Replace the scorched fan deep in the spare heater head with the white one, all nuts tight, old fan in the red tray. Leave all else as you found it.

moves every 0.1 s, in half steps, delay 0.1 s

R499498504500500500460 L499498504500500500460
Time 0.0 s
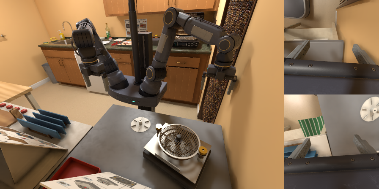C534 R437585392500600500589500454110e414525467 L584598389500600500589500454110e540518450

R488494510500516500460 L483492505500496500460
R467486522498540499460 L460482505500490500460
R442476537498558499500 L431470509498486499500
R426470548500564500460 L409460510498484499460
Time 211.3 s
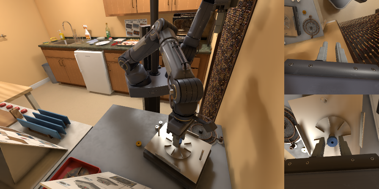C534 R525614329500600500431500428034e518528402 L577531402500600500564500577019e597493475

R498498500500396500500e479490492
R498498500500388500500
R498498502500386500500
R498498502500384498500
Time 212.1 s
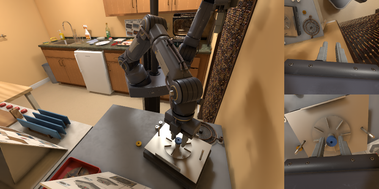C534 R525613329500600500573500432034e507523399 L577531402500600500564500577019e597493475

R498498500500384500500
R500498502500388500500
R500498502500386500500
R498498502498386500500
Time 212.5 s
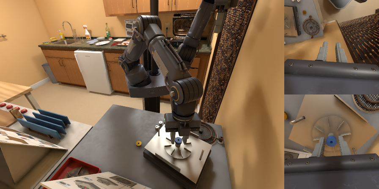C534 R525613329500600500600500508034e502522396 L577531402500600500564500577019e597493475

R498498502498384500500
R498498502500386500500
R498498502500384500500
R498498502500386500500
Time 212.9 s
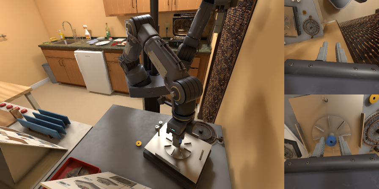C534 R525613329500600500561500580034e495521394 L577531402500600500564500577019e597493475

R500500502500386500500
R500500502500386502500
R498498502500386500500
R498498502500386500500
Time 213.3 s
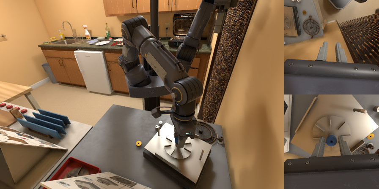C534 R525613329500600500481500598034e489523391 L577531402500600500564500577019e597493475

R498498502500386500500e483508490
R500498502498388500500
R500498502498392500500
R498498502500402500500
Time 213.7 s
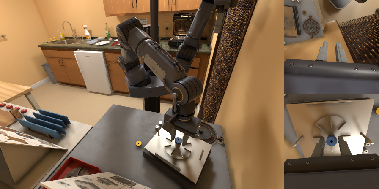C534 R525613329500600500416500554034e485524389 L577531402500600500564500577019e597493475

R498500500500438500500
R498500500500478500500
R498498502
R498498502500500500466
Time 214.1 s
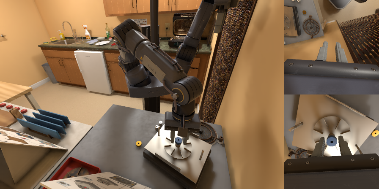C534 R525613329500600500402500519034e482525388 L577531402500600500564500577019e597493475

R500498502
hold
hold
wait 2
R500498502500508500500
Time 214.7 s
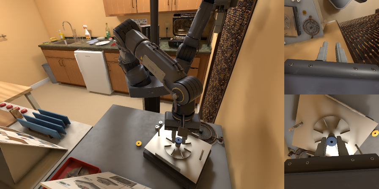C534 R525613329500600500402500519025e482525388 L577531402501600500564500577019e597493475

R500498502500542500500
R500498502500578498500
R500498502500604498500
R500498502500612500500
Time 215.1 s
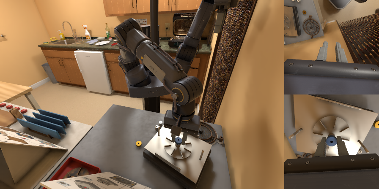C534 R525613329500600500411500546025e483524388 L577531402501600500564500577019e597493475

R500498502500616500500
R500498502500614500500
R500498502500614500500
R500498502498614500500
